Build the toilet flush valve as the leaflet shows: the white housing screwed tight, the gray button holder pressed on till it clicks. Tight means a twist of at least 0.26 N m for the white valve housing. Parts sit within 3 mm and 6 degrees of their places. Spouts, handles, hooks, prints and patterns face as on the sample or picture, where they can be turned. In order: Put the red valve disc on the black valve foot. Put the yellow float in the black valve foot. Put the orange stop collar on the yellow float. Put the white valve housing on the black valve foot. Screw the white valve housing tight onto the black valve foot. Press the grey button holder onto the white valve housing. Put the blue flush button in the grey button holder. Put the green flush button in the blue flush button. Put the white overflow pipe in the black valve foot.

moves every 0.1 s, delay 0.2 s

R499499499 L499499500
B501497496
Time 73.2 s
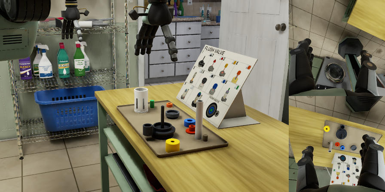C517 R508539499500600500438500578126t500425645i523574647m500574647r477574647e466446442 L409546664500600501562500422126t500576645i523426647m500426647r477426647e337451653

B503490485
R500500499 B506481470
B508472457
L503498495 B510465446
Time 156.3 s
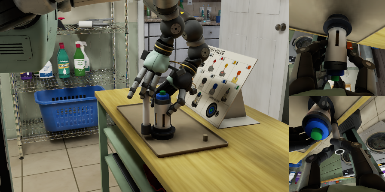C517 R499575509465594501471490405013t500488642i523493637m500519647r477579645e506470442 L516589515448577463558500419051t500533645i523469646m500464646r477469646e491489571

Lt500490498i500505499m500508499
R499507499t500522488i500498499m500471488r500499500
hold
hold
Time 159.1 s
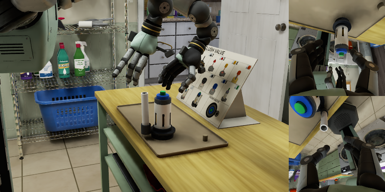C517 R490559503466594501470490405038t500472644i523527646m500527647r477603629e503460432 L525572527448577463558500419074t500546645i523455646m500454647r477455647e489477570

hold
hold
hold
hold
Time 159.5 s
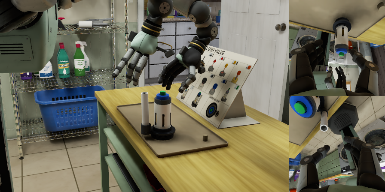C517 R490559503466594501470490405038t500472644i523526646m500527647r477603629e503460432 L525572527448577463558500419074t500546645i523455646m500454647r477455647e489477570

done
